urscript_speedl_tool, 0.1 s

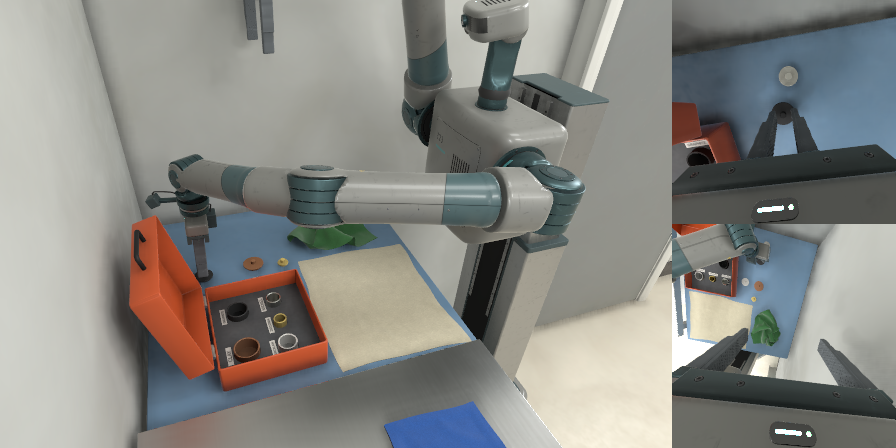R -169 235 1068, 0 100 0, -39 0 92, 128. L -318 716 839, -5 100 -2, -31 0 95, 26. Base. Camera 749, 1 57 82, 100 -2 0

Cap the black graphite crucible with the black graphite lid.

speedl(in_tool([0.000, 0.000, 0.000, 0.00, 0.00, 0.00]), a=5) # right
rq_move(0) # right
speedl(in_tool([0.004, 0.000, 0.022, 0.00, 0.00, 0.00]), a=5) # left
rq_move(202) # left
set_base([0.000, 0.000, 0.00])
